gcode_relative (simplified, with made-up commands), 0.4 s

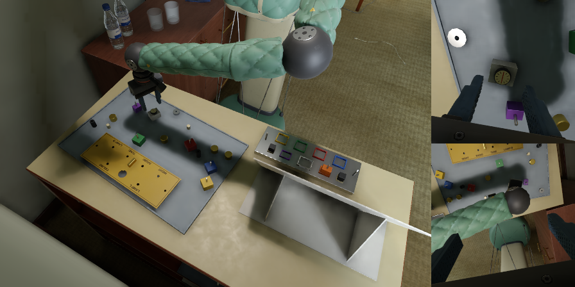R 736 -83 1364, 0 0 -100, 0 -100 0, 110. L 700 -118 902, 0 0 -100, 93 -37 0, 51. Camera 1184 457 1660, -49 -30 -82, -53 85 1

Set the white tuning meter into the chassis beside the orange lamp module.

T1 G91 G1 X0.0 Y-0.1 Z0.0
T2 G91 G1 X-0.3 Y-0.5 Z-37.4 A0.0 B0.0 C0.2 S50.7
